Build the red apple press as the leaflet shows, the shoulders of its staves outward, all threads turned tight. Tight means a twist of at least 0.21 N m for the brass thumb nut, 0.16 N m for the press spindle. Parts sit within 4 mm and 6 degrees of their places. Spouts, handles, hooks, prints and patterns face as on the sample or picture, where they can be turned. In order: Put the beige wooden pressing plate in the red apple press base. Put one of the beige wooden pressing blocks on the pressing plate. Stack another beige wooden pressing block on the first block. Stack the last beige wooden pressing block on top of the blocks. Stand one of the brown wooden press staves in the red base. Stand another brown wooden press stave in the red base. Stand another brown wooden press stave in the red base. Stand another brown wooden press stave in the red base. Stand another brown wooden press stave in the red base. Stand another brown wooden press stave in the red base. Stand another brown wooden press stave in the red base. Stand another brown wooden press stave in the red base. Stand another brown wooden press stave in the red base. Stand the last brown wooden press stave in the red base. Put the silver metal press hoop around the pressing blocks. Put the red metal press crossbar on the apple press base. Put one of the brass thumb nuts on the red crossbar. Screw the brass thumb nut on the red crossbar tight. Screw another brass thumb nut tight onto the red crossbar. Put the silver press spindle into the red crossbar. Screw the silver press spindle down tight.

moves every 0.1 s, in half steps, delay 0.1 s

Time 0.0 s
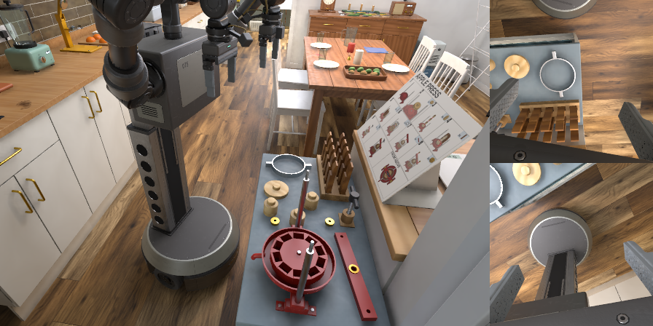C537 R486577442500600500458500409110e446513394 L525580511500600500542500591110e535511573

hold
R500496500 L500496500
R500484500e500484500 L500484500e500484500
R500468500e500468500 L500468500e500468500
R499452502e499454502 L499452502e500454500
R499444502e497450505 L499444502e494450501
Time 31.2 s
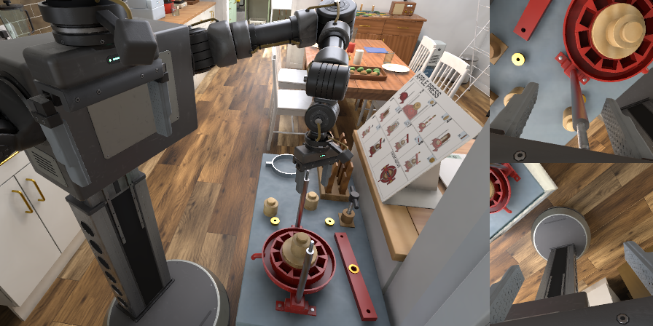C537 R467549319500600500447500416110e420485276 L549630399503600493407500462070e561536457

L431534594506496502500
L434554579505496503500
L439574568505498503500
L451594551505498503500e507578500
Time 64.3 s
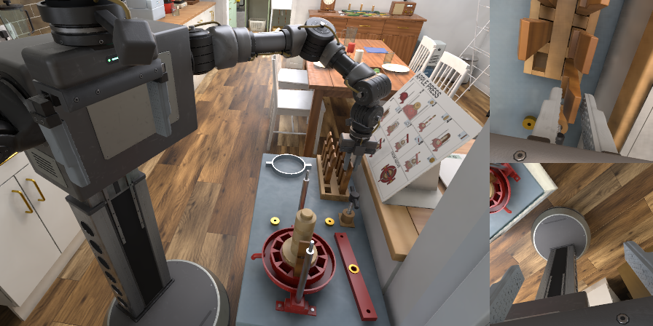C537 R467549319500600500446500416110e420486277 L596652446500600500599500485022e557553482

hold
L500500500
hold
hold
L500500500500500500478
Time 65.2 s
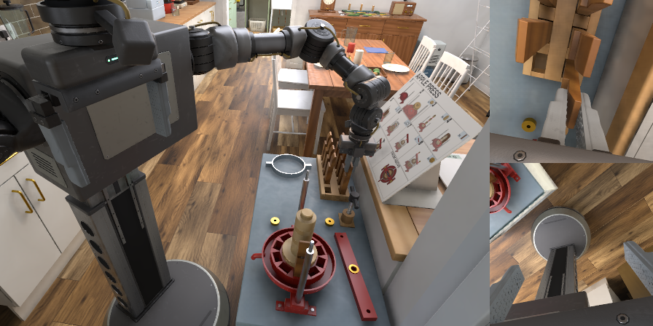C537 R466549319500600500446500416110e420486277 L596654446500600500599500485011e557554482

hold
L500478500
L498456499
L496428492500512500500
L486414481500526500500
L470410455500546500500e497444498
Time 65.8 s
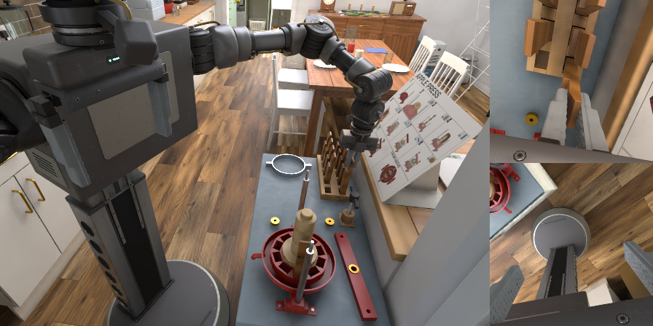C537 R467549319500600500446500416110e420486277 L596646446500600500599500483011e557550484

L453424434500564500500
L440444413502582501500
L434462404502592501500
L432476401500598500500
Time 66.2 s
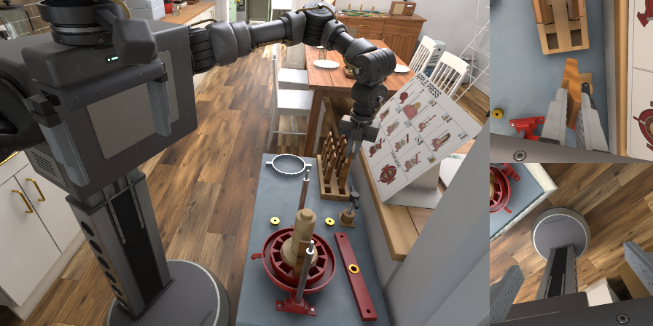C537 R466549319500600500446500416110e420485276 L588631434500600500583500445011e557541481

L434484402500600500500e513474434
L434488404500600500500e512474426
L435490407500598500500e510476422
L432490401499600502500e507478415
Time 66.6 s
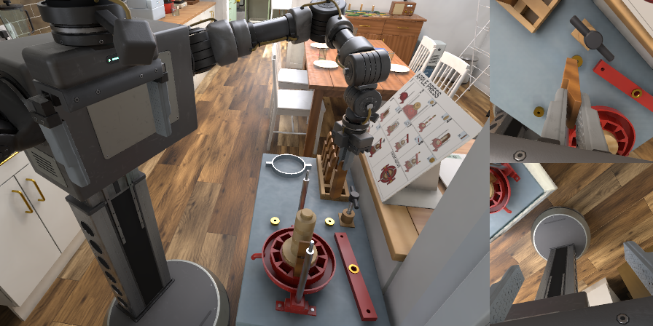C537 R467549319500600500446500416110e420485277 L576627414501600501530500404011e560535468

L431490399499598502500
L429498398500594500500
L429506401500584500500
L438520414500568500500
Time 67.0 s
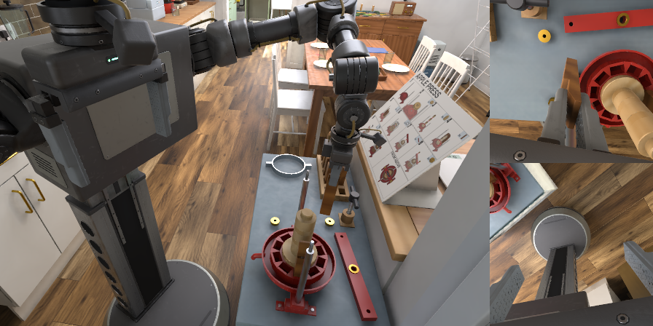C537 R467549319500600500446500416110e420486277 L562626394500600500463500407011e561532450

L450532432499550502500
L469540460499528502500e498520450
L487538484500512500500
L497524498
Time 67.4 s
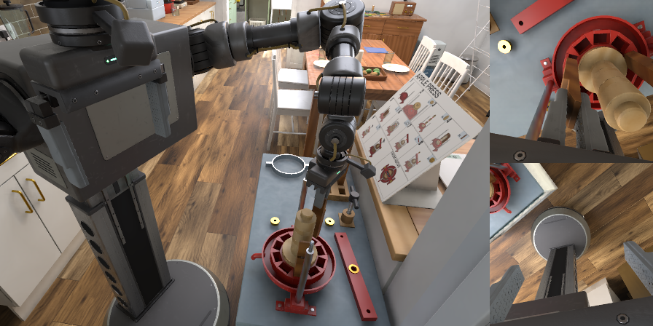C537 R466549319500600500446500416110e420485277 L552631380500600500432500427011e560534434

hold
hold
L500498500
hold
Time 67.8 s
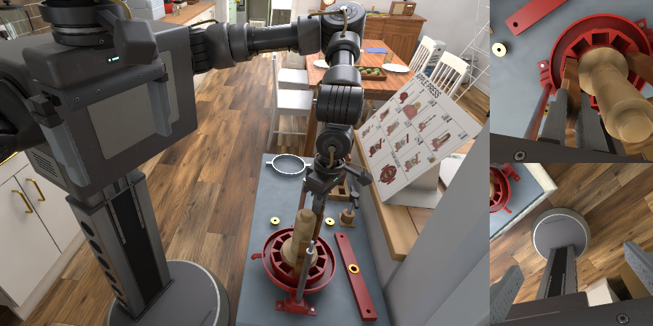C537 R467549319500600500447500416110e420485277 L552635380500600500431500428011e560536432

L502502501
L502506501
L502510501
L500512500
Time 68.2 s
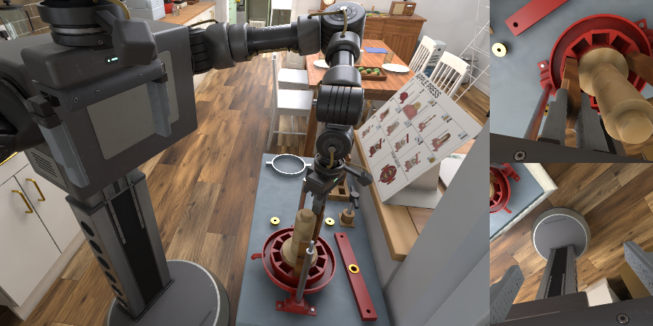C537 R467549319500600500446500416110e420485276 L552635380500600500431500428011e560537432

L500512500
L500512500
L500512500
L499512502
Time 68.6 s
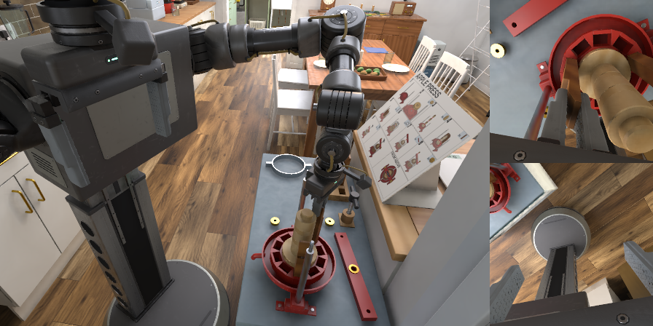C537 R466549319500600500446500416110e420485276 L552637380500600500431500428011e561538432

L499512502
L500512500
L500512500
L500512500
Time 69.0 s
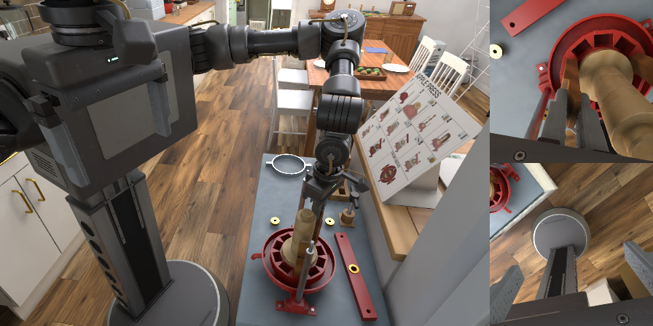C537 R467549319500600500446500416110e420485276 L552640380500600500431500428011e561540432

L500512500
L500512500
L500510500
L500510500
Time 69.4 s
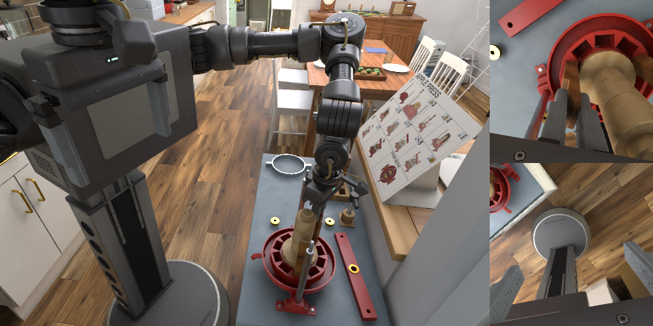C537 R467549319500600500446500416110e420485276 L552643380500600500431500428011e561542431

L500510500
hold
hold
L500500500
